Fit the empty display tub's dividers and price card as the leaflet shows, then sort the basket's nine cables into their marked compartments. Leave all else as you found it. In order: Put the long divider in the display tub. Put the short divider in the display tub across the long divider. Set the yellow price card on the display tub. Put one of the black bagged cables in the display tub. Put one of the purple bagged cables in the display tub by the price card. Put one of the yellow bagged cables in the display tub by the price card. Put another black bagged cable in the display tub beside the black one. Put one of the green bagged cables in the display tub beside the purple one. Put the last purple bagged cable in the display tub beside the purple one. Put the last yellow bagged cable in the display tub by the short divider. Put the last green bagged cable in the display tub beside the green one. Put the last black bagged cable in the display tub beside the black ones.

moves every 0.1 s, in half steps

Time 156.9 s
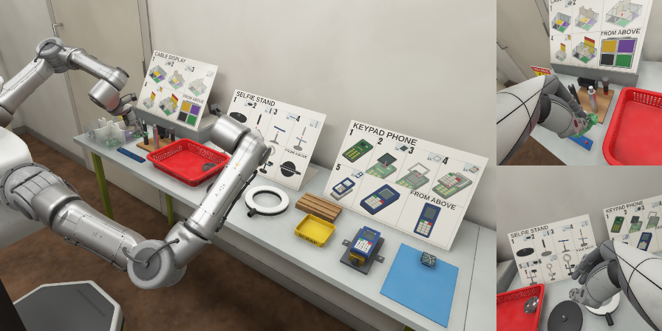C531 R501616470467571563589500546016t516535634i526567635m507567635r489543571e458642376 L399642545534594505520498402000t517458634i520442637m507452568r489453561e323579567

L403494570497486511500t502483494
L403498570498486510500t502482494
L404500571498486510500t502482494
L404500571498486510500t502482494
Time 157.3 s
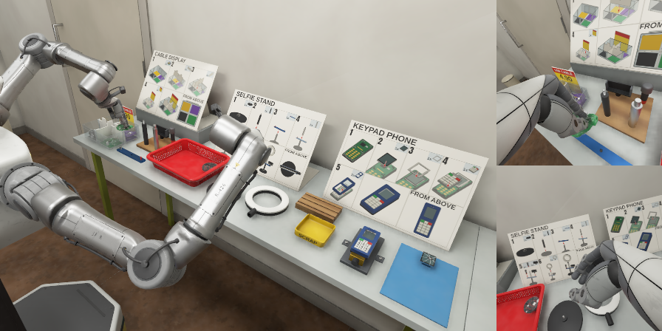C531 R501616470467571563589500546016t516535634i526567635m507567635r489543571e458642376 L380642560527596507529498404000t517458634i520442637m507452568r489453561e304577574

L404502568498486510500t502482493
L404506568498486510500t502482493
L412526561498488510500t502482493
L424552551500490508500t502483493e443524516
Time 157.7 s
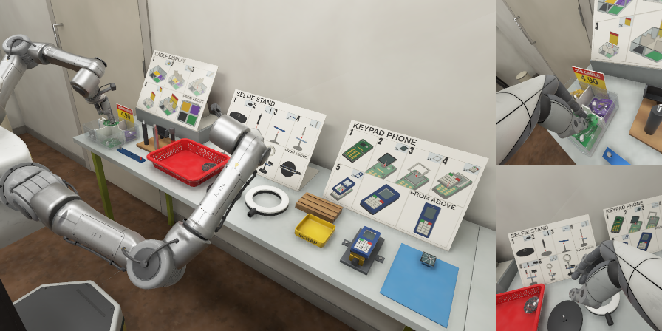C531 R500616470467571563589500546016t516535634i526567635m507567635r489543571e458642376 L363645572522597508537499407000t517458634i520442637m507452568r489453561e285580579

L450572532500492506500t502482493
L477580514t502483494
L494570503t502483494
L499552499t502483494
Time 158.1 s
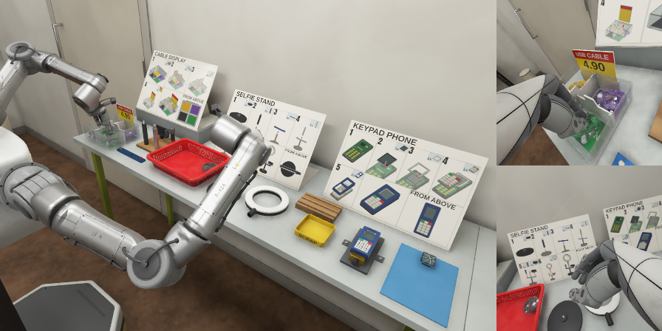C531 R501617470467571563589500546016t516535634i526567635m507567635r489543571e458642376 L357661577519598508540500408000t517458634i520441637m507452568r489453561e283587582

L497530497t502483494
Lt502483494
L497500500t502483494
Lt502483494
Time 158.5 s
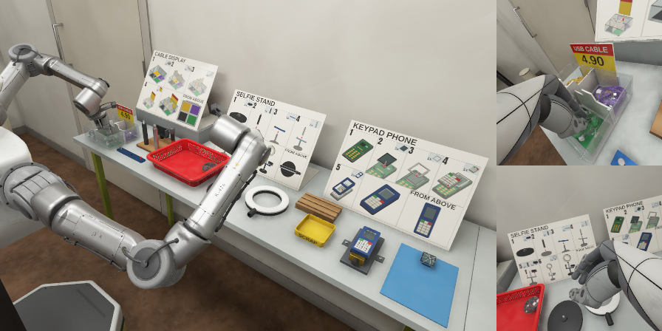C531 R500616470467571563589500546016t516535634i526567635m507567635r489543571e458642376 L357664576519598508540500408000t517458634i520441637m507452568r489453561e284589583

Lt502483494i501522491
Lt501487495i500517493m500500501r500501501
L497494500t500498498i499504497m500501506r500502505
Lt498508500i498492499m500501509r500502508
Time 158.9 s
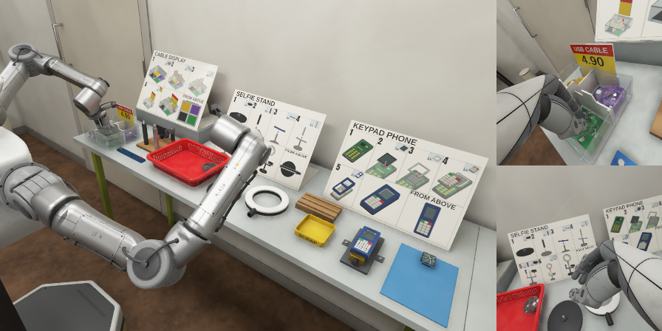C531 R501616470467571563589500546016t516535634i526567635m507567635r489543571e458642376 L357664576519598508540500408000t517459633i518441636m507452572r489455564e284589583

Lt498510501i498488500m500501509r500500507
Lt498511501i498487500r500501506
Lt499505500i499494500m500500503
Li500499500
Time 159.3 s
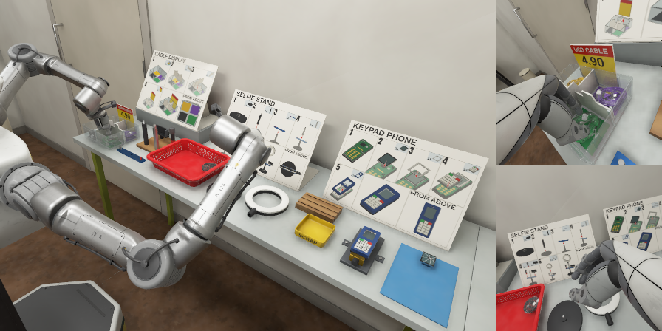C531 R501616470467571563589500546016t516535634i526567635m507567635r489543571e458642376 L357663576519598508540500408012t515469634i516429635m507453579r489457571e284589583

Lt500499500
hold
hold
L497480500t500504500i500497500
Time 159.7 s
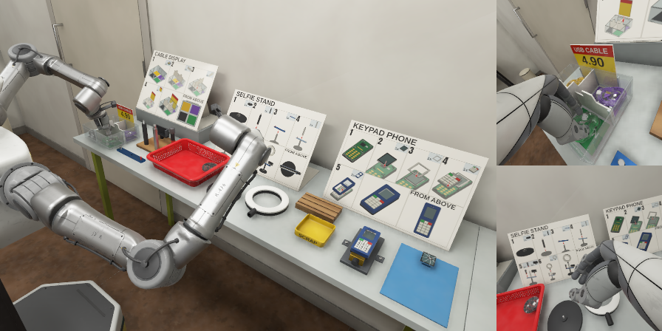C531 R501616470467571563589500546016t516535634i526567635m507567635r489543571e458642376 L357663576519598508540500408011t515468634i516430636m507453580r489457571e284589583

L499452499t499507500i500493500
L504424493501502499500
L519410485501502496500
L541422468501506493500e527460479
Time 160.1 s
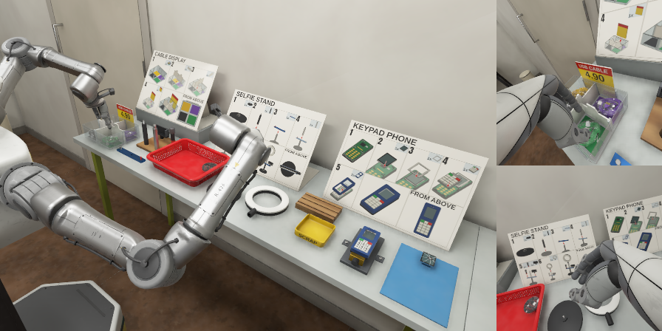C531 R500616470467571563589500546016t516535634i526567635m507567635r489543571e458642376 L360648574521597509539500408021t514475634i516423636m507453580r489457571e282583580

L568448450502510490500t500501500e558468479
L583472439502512487500
L588486433503512486500
L587492432503514486500
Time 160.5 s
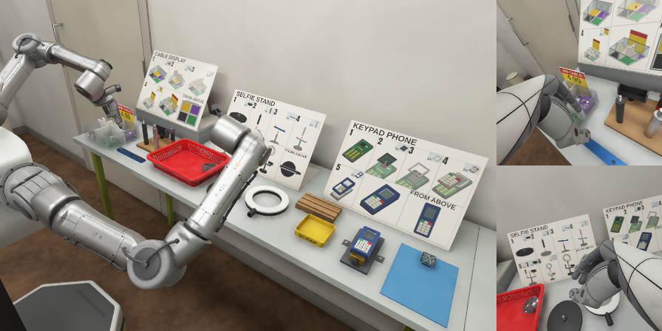C531 R501617470467571563589500546016t516535634i526567635m507567635r489543571e458642376 L378642562529595508531499405022t514476634i516423636m507453580r489457571e297578576

L586496430503514486500
L586498430502514484500
L586500430502514484500
L588502433502514484500e582500464
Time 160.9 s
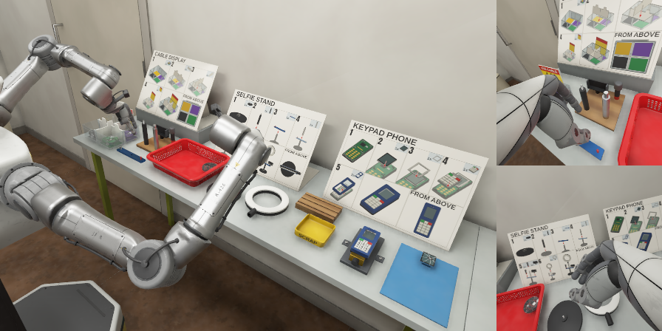C531 R501616470467571563589500546016t516535634i526567635m507567635r489543571e458641376 L397642547539592506521498402022t514476634i516423636m507453580r489457571e315577570

L591504439502512484500
L595508449503512486500
L598512460503512486500
L602516473502514484500
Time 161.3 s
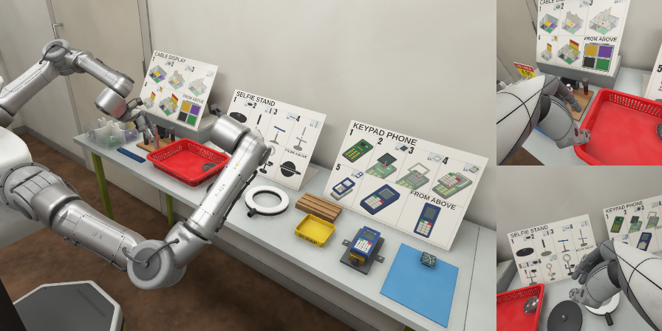C531 R501616470467571563589500546016t516535634i526567635m507567635r489543571e458641376 L418644537547588504513498401022t514476634i516423636m507453580r489457571e331579562

L605520484502512484500
L606522488503512486500
L608524490503512486500
L606524491503512486500
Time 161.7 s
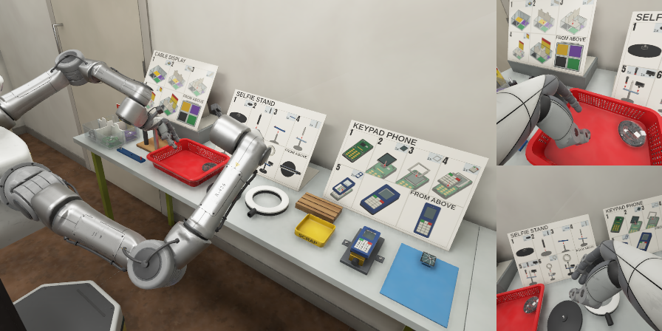C531 R501616470467571563589500546016t516535634i526567635m507567635r489543571e458641376 L441649534554584501504499400022t514476634i516423636m507453580r489457571e344586555

L608524493503510486500
L595520494503510486500
L578516497502508487500
L550510499502506490500
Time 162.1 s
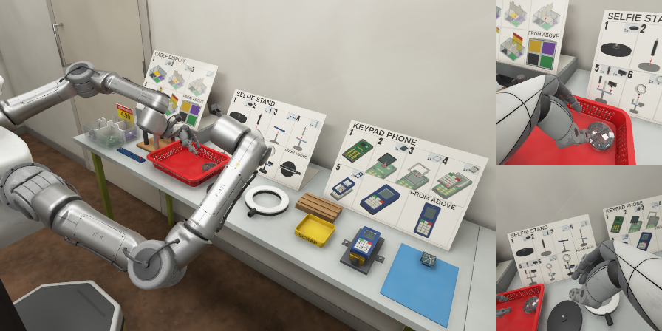C531 R501616470467571563589500546016t516535634i526567635m507567635r489543571e458641376 L460653532560580499498500400022t514476634i516423636m507453580r489457571e354594548

L520502500
hold
hold
L500502500
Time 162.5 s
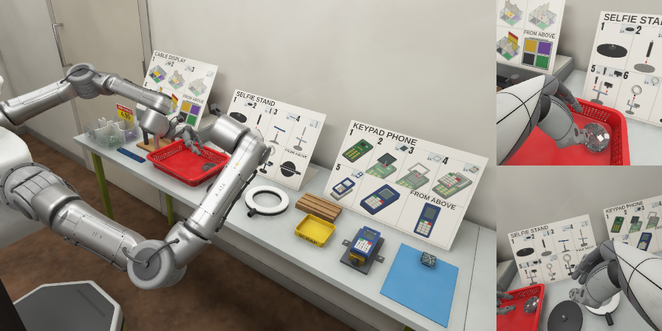C531 R500616470467571563589500546016t516535634i526567635m507567635r489543571e458641376 L462653532561579499497500400022t514476634i516423636m507453580r489457571e356596547

L516518496
L533538490
L545558486
L545568486
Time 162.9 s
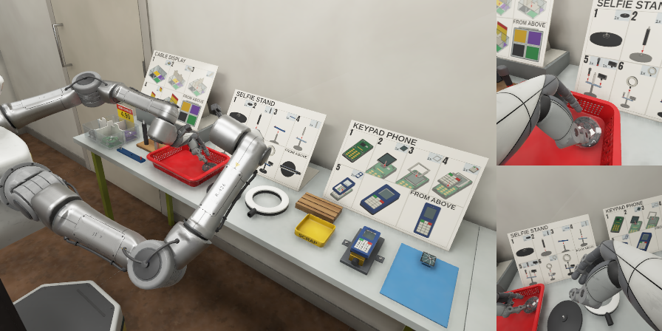C531 R501616470467571563589500546016t516535634i526567635m507567635r489543571e458641376 L469663530561579498497500400022t514476634i516423636m507453580r489457571e361602542

L530562490
L510548496
L499524501
L496508501
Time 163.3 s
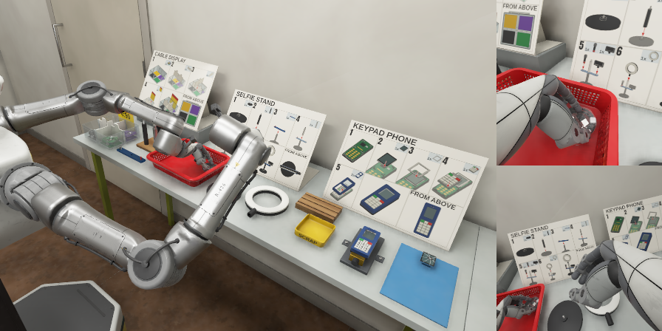C531 R500616470467571563589500546016t516535634i526567635m507567635r489543571e458641376 L472671529562579498497500400021t514475634i517423636m507453580r489457571e365609539

hold
hold
Lt501496500i500504500
Lt501495500i500505500
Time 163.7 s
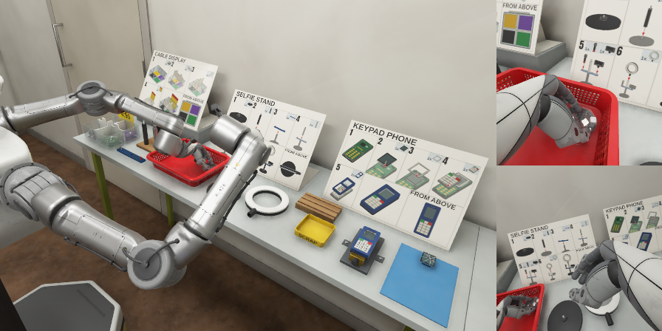C531 R501616470467571563589500546016t516535634i526567635m507567635r489543571e458641376 L472671529562579498497500400018t515473634i517425636m507453580r489457571e365609539

Li500506500
Lt501496500i500506500
Lt501496500i500507500
Lt501496500i500507499
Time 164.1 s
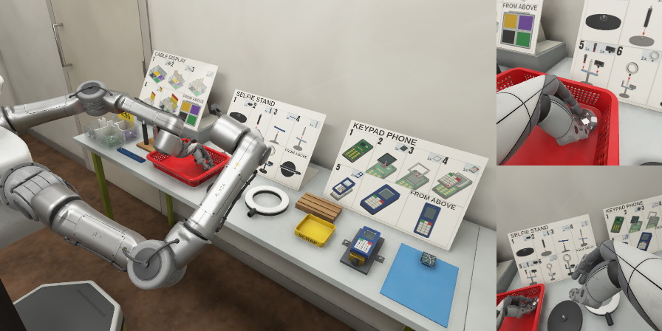C531 R500616470467571563589500546016t516535634i526567635m507567635r489543571e458641376 L472671530562579499497500400011t515469634i517430636m507453580r489457571e365609539

Lt501496500i501508499
Lt501495500i501508499
Lt501495500
Lt501495500i500506500
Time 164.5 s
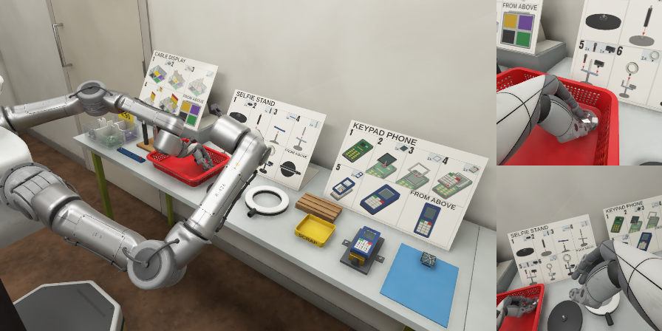C531 R500616470467571563589500546016t516535634i526567635m507567635r489543571e458641376 L472671529562579498497500400004t516465635i517437636m507453580r489457571e365609539

Lt501494500i500506500
Lt501494500i501507500
Lt501493499i501509498
Lt501493500i501509498
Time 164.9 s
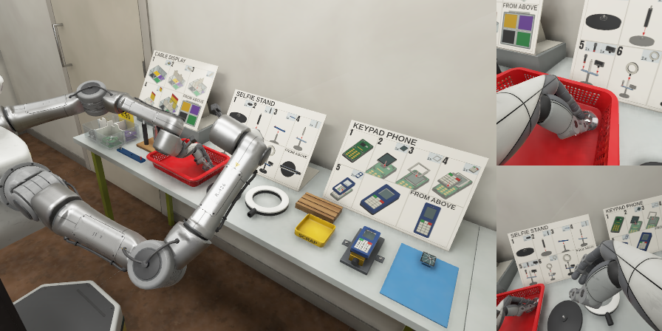C531 R500616470467571563589500546016t516535634i526567635m507567635r489543571e458641376 L472671530562579498497500400000t517461635i517441636m507453580r489457571e365609539

Lt501493500i501508498
Lt501494498i501506498
Lt502486495i503514495m500500498r500500498
Lt503479492i504520492m500500496r500500497
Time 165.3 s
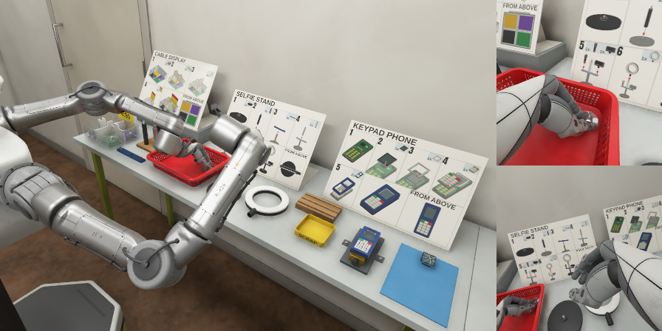C531 R500616470467571563589500546016t516535634i526567635m507567635r489543571e458641376 L472671530562579499497500400000t516461636i519444636m507453578r489457570e365609539

Lt503476492i504521492r500500497
Lt503476492m500500497r500500497
L497490497t503476492m500500497r500500497
L497470500t503476492i504521491m500500497r500500497
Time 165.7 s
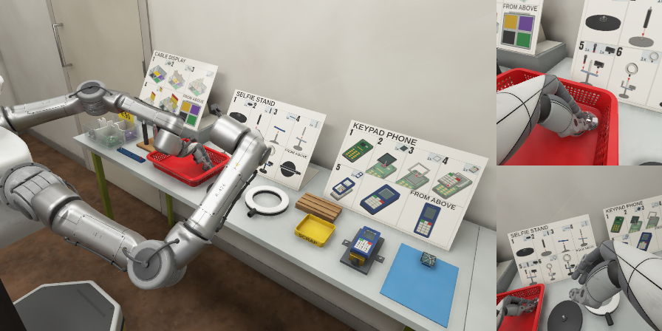C531 R501616470467571563589500546016t516535634i526567635m507567635r489543571e458641376 L472670529562579498497500400000t517460636i518444636m507453574r489456566e364608539

L489446503t503477492m500500497r500499497
L472424505t503477492m500500497r500499497
L456424507t502478492m500500497r500499497
L446440511t502478492m500500497r500499497
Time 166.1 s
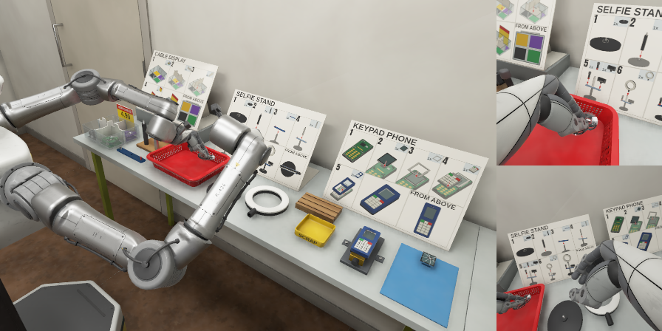C531 R500616470467571563589500546016t516535634i526567635m507567635r489543571e458641376 L466656531562579499497500400000t517459635i518442636m507453570r489455562e360600543

L456464509t502478492m500499497
L477484505t502478492r500499498
Lt502478492r500499499
Lt502478492
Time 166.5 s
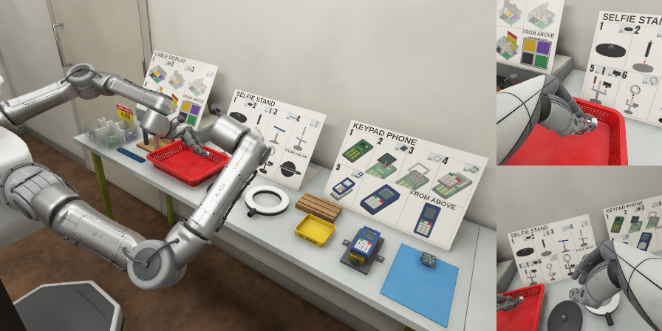C531 R501616470467571563589500546016t516535634i526567635m507567635r489543571e458641376 L462654532562579499497500400000t517459635i518442636m507452568r489454560e356596546

L496498499t502478492r500499500
Lt502478492
Lt502478492
Lt502478492
